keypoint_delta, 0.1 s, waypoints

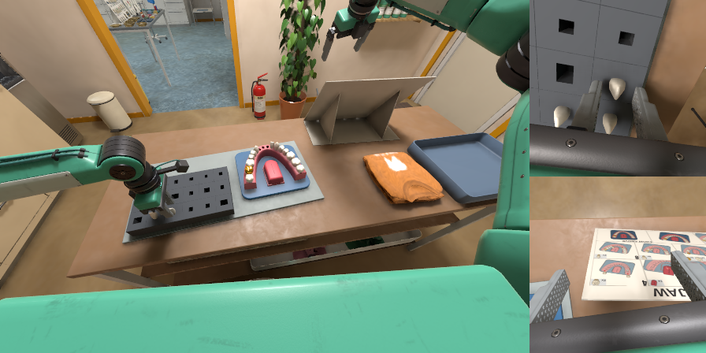R 260 205 707, 2 91 42, 95 -15 28, 110. L -283 465 253, 1 100 1, 25 0 -97, 33. Base. Camera 546, 0 78 62, 100 0 0

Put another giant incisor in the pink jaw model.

R500500501501501498501501499 L500511499499500502500499502 B500500500
